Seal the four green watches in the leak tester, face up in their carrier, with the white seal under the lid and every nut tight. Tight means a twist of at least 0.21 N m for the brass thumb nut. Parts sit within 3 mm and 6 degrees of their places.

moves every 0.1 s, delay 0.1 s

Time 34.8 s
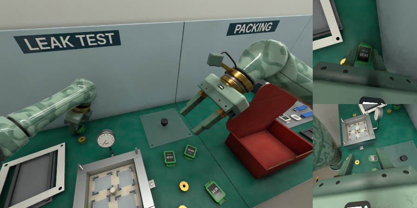C539 R520565313431569478470500595060e617557297 L411610347453588498504504600039e414557279

L512477491496518493500
L513480489495518493500
L513483488495518493500
L513484487496518493500
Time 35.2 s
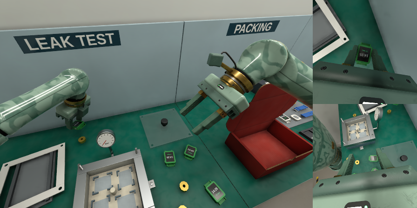C539 R520565313431569478470500595060e617557297 L416601343462593504530508595039e406554275

L513486485496518494500
L514487484497518494500
L514489483497518494500
L514491483497519493500
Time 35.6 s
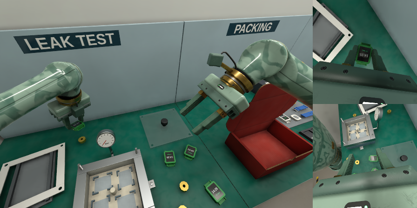C539 R520565313431569478470500595060e617557297 L422595338472596508555509583039e400552272

L514492482497519494500
L514493481497519494500
L513494481498518494500
L513495481498518494500
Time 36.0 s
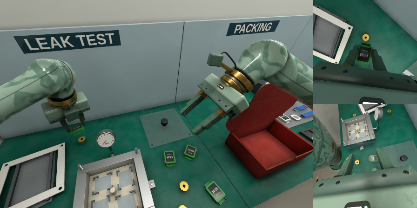C539 R520565313431569478470500595060e617557297 L427591330483598511576506564039e395553267

L513495480499519495500
L513496480499519495500
L513497479499519495500
L513498479500519495500
